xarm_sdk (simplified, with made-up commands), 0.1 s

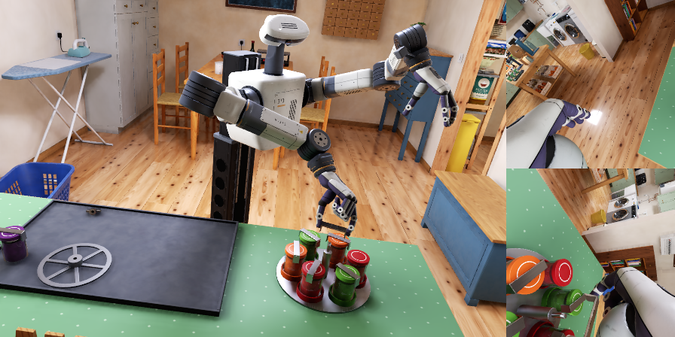R 574 -361 163, 18 -51 -84, 94 33 0, 39, tips 15 10 124, 15 84 126, 7 45 63, -10 42 56, -22 42 51. L 629 -19 415, 0 0 -100, -100 0 0, 96, tips 15 12 123, 21 -106 124, 4 -106 125, -13 -107 122, -28 -104 102. Base. Camera 920 -1146 684, -57 71 -42, 75 65 9
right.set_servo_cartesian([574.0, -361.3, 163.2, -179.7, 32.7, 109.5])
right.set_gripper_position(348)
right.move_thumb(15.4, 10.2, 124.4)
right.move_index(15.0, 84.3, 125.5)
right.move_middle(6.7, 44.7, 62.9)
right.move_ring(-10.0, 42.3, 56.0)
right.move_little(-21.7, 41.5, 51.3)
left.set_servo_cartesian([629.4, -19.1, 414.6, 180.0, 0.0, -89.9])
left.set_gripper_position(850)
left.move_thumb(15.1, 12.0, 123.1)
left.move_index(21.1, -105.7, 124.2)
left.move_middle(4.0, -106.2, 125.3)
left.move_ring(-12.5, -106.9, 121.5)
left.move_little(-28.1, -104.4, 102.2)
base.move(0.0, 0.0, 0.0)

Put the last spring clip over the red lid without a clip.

right.set_servo_cartesian([617.8, -329.1, 162.6, -179.7, 40.7, 110.5])
right.set_gripper_position(216)
right.move_thumb(18.3, 40.2, 119.4)
right.move_index(17.8, 53.6, 120.3)
right.move_middle(6.7, 44.7, 62.8)
right.move_ring(-10.0, 43.3, 56.0)
right.move_little(-21.1, 40.7, 52.1)
left.set_servo_cartesian([629.2, -19.3, 414.5, 180.0, 0.0, -89.9])
base.move(0.1, 0.0, 0.0)
